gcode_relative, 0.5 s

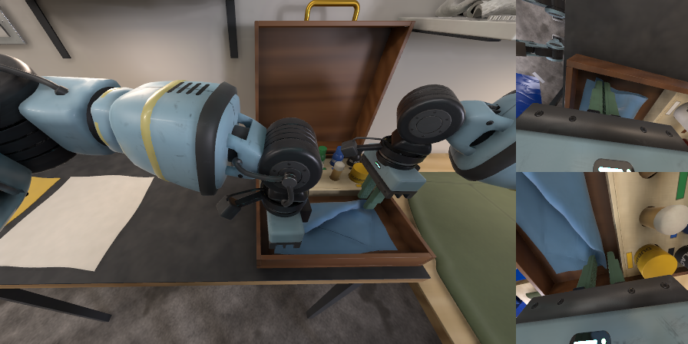R 479 -256 38, 1 -1 -100, 100 0 1, 20. L 395 -39 25, 1 -1 -100, 100 3 1, 2. Base. Head 0 43. Camera 228 0 360, 73 0 -68, 0 -100 0

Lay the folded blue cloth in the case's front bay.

T1 G91 G1 X-13.6 Y6.4 Z19.5 A0.0 B0.4 C-2.1 S12.6
